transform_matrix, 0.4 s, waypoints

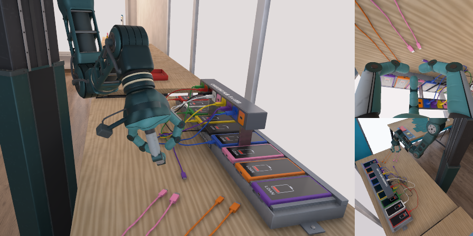R 453 -228 126, 21 27 -94, -39 90 17, 23, tips 0 -20 136, 18 10 137, -17 10 137. Base. Camera 631 -717 412, -27 89 -36, 95 30 4
matrix: -0.896 -0.391 0.210 0.453 -0.332 0.904 0.269 -0.228 -0.295 0.171 -0.940 0.126; gripper: 0.023; thumb: 0.000 -0.020 0.136; index: 0.018 0.010 0.137; middle: -0.017 0.010 0.137
base: 0.000 0.000 0.000

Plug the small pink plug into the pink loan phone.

matrix: -0.681 -0.726 0.098 0.444 -0.661 0.667 0.346 -0.206 -0.316 0.171 -0.933 0.039; thumb: 0.000 -0.020 0.137; index: 0.018 0.011 0.137
